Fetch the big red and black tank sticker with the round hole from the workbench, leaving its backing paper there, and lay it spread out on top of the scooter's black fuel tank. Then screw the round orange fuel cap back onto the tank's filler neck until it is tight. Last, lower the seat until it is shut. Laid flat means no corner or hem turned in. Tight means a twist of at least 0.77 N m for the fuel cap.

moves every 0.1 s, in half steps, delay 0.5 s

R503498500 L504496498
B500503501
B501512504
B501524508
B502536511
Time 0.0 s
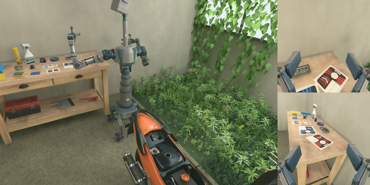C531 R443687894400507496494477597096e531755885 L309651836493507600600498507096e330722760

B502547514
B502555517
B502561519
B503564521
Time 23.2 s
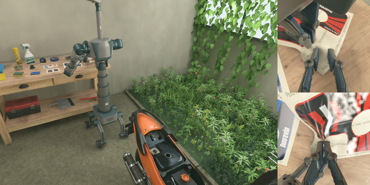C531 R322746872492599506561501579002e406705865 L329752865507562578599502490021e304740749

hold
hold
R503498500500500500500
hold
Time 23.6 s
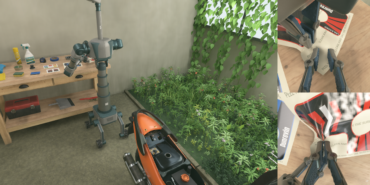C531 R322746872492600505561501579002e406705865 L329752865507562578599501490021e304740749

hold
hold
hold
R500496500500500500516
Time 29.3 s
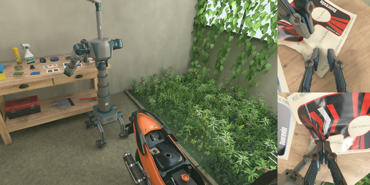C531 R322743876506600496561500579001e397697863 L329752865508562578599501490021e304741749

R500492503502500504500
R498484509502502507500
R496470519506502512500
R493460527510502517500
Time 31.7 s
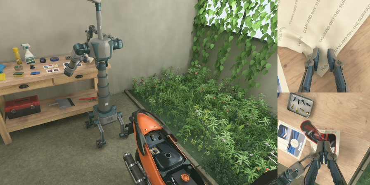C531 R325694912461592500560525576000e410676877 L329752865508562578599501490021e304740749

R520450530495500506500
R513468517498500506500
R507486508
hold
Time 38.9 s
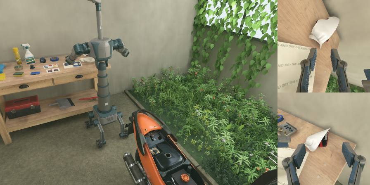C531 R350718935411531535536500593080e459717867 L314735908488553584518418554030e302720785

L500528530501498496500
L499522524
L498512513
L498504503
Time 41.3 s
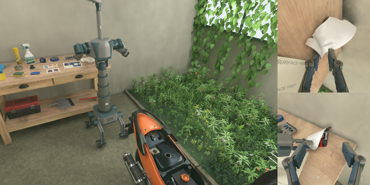C531 R350718935411531535536500593080e459717867 L314749928489556582493417556019e318711803

hold
hold
hold
hold
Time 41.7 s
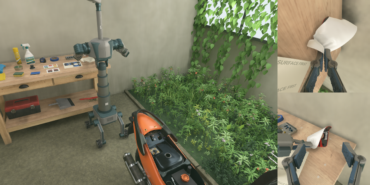C531 R350718935411531535536500593080e459717867 L314749928489556582493417555001e318711803

hold
L499486494
L498476496
L498462499
L498450499498500499500e487472510
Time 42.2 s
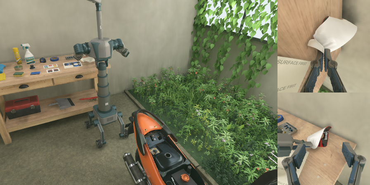C531 R350718935411531535536500593080e459717867 L314749928489556582493417555001e318711803

L498442499e479464512
L496440499497500500500
L496440499
L497438500498500499500
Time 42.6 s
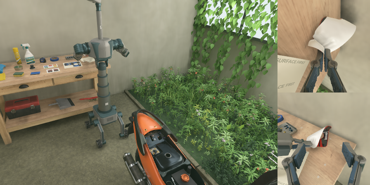C531 R350718935411531535536500593080e459717867 L314746928489556582493417555001e317710803

L498438499
L498438499498500499500
L497440500
L497444500
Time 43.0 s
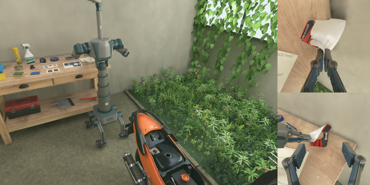C531 R350718935411531535536500593080e459717867 L313733929488557581493418557001e313704804

L498458499
L500472497497500500500
L501484496
L499492494500500500500
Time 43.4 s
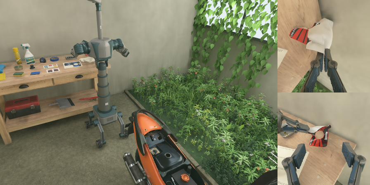C531 R350718935411531534536500593080e459717867 L313722930489558581492418557001e311699806

hold
hold
hold
R504494491500498497500 L501484496
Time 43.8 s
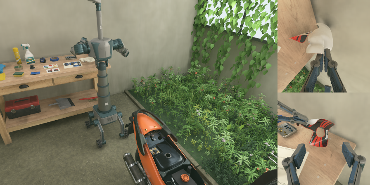C531 R350718935411531535536500593080e459717867 L313715930489559580492419558001e311695807

R510492480499498494500 L502470494497500500500
R516488465497496490500 L503448490494500498500
R522484454497494488500 L505430486491500498500
R526482447496494485500 L503418485490500500500
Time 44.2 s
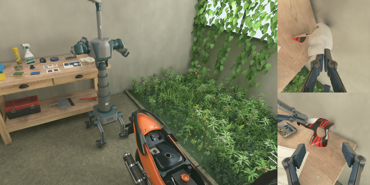C531 R350718935411531535536500593080e459717867 L313715930489559580492419558001e310696807

R528482446495494484500 L505420484490502500500
R528482446495492484500 L504432481488508503500
R528482446495492484500 L503446480487514508500
R529482444495492484500 L501462481487522515500
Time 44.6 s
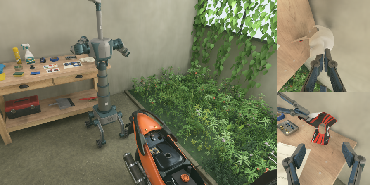C531 R353717930412536532534500594080e464715867 L313707929489561579491421560001e310690809

R529482444496492482500 L500474483486526519500
R528482446496492482500 L501480481486528519500
R526482445495492484500 L503480480484530518500
R529482444495492484500 L503484480484530518500
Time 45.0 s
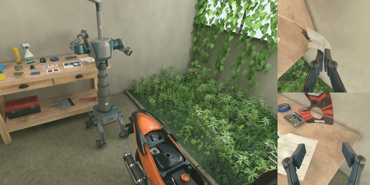C531 R360713918416548526529499596080e472711867 L314691926492568573497427568001e309681811

R529482444495492484500 L503484480486530519500
R529480444495492484500 L503486480486530519500
R528480446495492484500 L501488478486530519500
R526482447495492484500 L501488478486530519500
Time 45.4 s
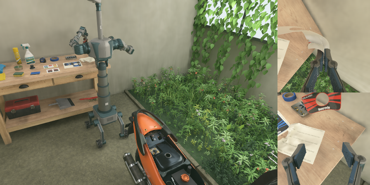C531 R366710907422558521524499597080e478705868 L315687923496575566522436574001e309674811

R524484451496492485500 L501490478486530519500
R519488461497494488500 L501490478489530519500
R512490474 L500492480493532517500
R505492486498498496500 L500492480495534516500
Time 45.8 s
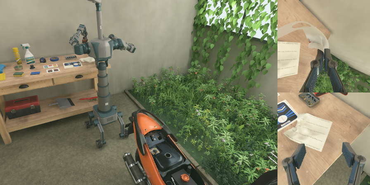C531 R372706896428568515519499598080e482700868 L315685919499581558547449572001e309668812

R500496493 L500492480497534515500
L499492482498534516500
L499492482498536516500
L499494482497536515500
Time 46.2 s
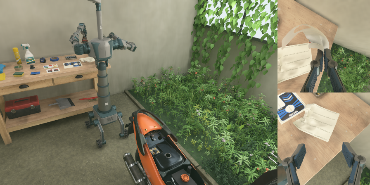C531 R376704889433573511516500599080e484696869 L316683916499585552566461564001e310665812

L499494482497534515500
L499496482497534515500
L499496482498534516500
L499496482498536516500
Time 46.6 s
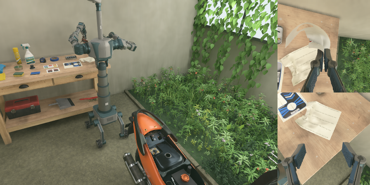C531 R377704888434574510515500599080e484696869 L316682913502587550585472545001e307664811

L499496482497536515500
L500496483497534515500
L499496484497534515500
L499496484499536514500
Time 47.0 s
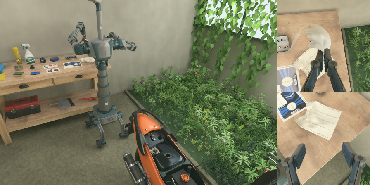C531 R377704888434574510515500599080e484696869 L315682910504588547596483522001e305664810

L499494484502536514500
L499496484502536514500
L499496484503536512500
L501496486503536512500
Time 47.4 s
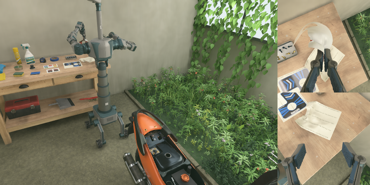C531 R377704888434574510515500599080e484696869 L315682907506590544600495497001e304663809

L500496487503534512500
L500496487503536512500
L500498487503536512500
L501498486503536512500
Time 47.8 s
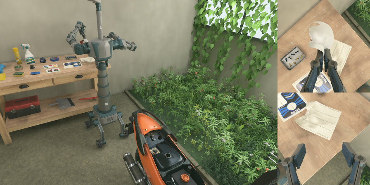C531 R377704888434574510515500599080e484696869 L315681905508590542595506470001e301663807

L501498486503536512500
L500496487503536512500
L500496487505536514500
L500496487505536514500e500506500
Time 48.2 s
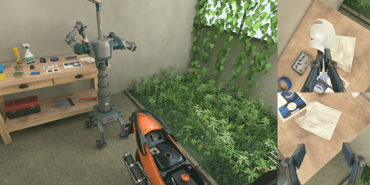C531 R377704888434574510515500599080e484696869 L315681903511590542581517444001e299663806

L500498487503536512500
L501498488503536512500
L500498487503534512500
L500498487506534512500
